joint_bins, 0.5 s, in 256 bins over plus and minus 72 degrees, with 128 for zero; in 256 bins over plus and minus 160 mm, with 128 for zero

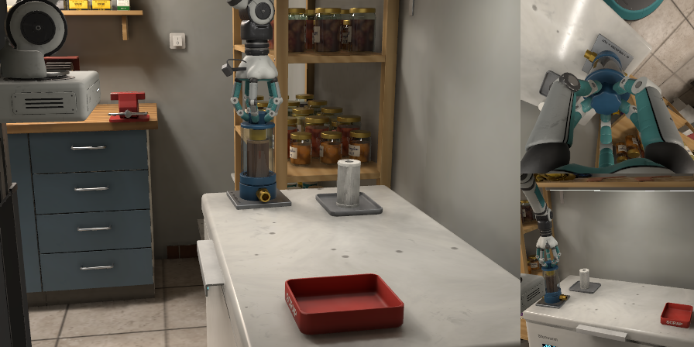R joints -15 27 109 0 44 -57, 549 129 219, 0 0 -100, 32 95 0, 35, tips 0 -27 145, 24 -6 145, 11 21 145, -17 19 145, -26 -10 145. Torso joints 818. Base. Camera 315 -1400 445, 15 96 -23, 99 -16 0

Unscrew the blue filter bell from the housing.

128 128 128 128 128 29 33 128 128 128 128 129 127 127 128 128 128 128 128 128 128 128 128 128 128 128
